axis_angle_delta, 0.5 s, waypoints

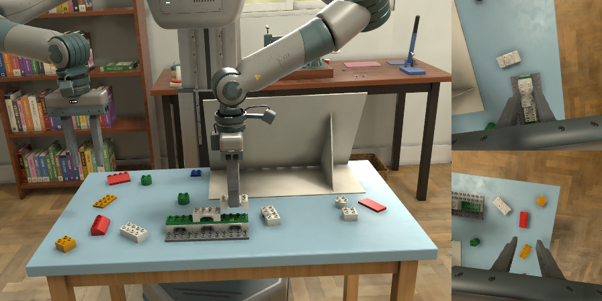R 546 -175 164, 0 0 -100, 15 -99 0, 46. L 554 176 84, 0 0 -100, 99 16 0, 31. Base. Camera 1476 336 557, -92 -17 -36, -17 98 -5

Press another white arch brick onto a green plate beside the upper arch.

right position: 0.1 0.1 0.0; rotation: -0.45 -0.70 -0.55 0.2
left position: -0.1 0.0 -1.9; gripper: 0.0
base: -0.1 0.0 0.0
